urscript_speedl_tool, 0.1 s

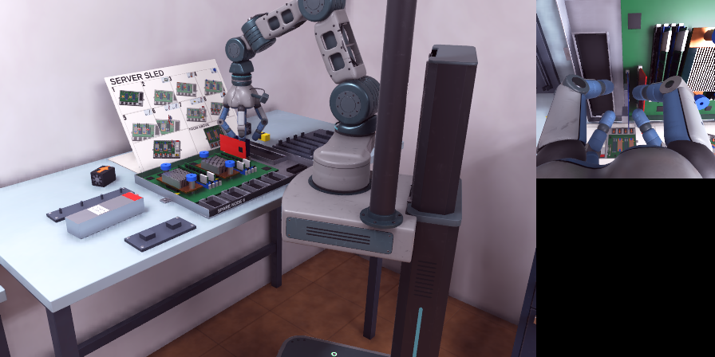R -79 501 1522, -1 100 0, -100 -1 0, 48, tips 0 -38 157, 28 0 153, 0 29 153, -39 0 157. Base. Camera 584, 0 39 92, 100 0 0

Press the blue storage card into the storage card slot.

speedl(in_tool([0.007, 0.010, 0.003, 0.00, 0.00, 0.00]), a=5)
rq_move(120)
set_thumb([0.000, 0.000, 0.000])
set_index([0.049, 0.000, 0.003])
set_middle([0.000, 0.036, 0.005])
set_ring([0.000, 0.000, 0.000])
set_base([0.000, 0.000, 0.00])
